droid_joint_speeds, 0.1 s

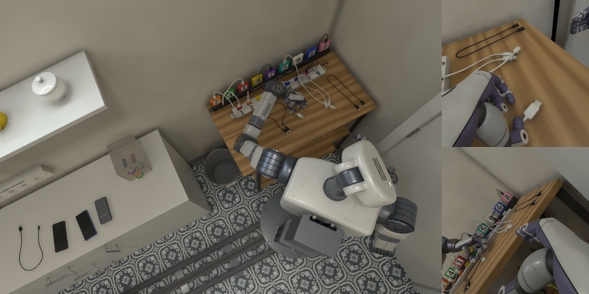R joints -14 16 -6 95 116 -49 -16, 416 -86 842, -3 100 2, 100 3 1, 96, tips 15 -12 123, 21 106 124, 4 106 125, -13 107 122, -28 104 102. L joints 18 30 -7 89 72 -85 -26, 502 233 835, -30 -32 -90, -73 68 0, 12, tips 17 -28 107, 17 -66 108, 6 -44 74, -10 -40 66, -22 -39 60. Torso joints 723. Base. Camera -201 157 2256, 23 25 -94, 42 -90 -13

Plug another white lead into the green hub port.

[-0.01, 0.00, 0.00, 0.01, 0.00, 0.00, 0.00, 0.00, 0.000, 0.000, 0.000, 0.000, 0.000, 0.000, 0.000, 0.000, 0.000, 0.000, 0.000, 0.000, 0.000, 0.000, 0.000, -0.37, -0.05, 0.18, 0.44, -0.32, 0.32, 0.59, 0.87, 0.000, 0.000, 0.000, 0.000, 0.000, 0.000, 0.000, 0.000, 0.000, 0.000, 0.000, 0.000, 0.000, 0.000, 0.000, 0.001, 0.000, 0.000, 0.00]
